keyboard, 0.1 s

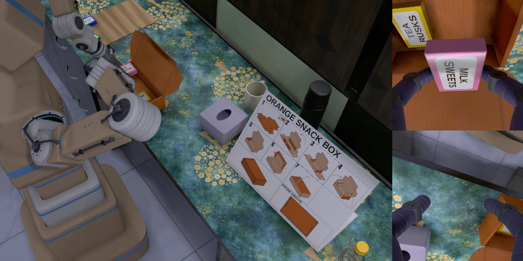R -191 1045 792, 9 99 11, -79 1 61, 63, tips 0 -40 146, 0 39 147. L -272 1080 1090, 40 88 26, -55 0 84, 49, tips 0 33 146, 0 -33 146. Base. Camera 2006, 0 80 60, 100 0 0

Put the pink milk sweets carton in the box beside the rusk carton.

L> f1 x15
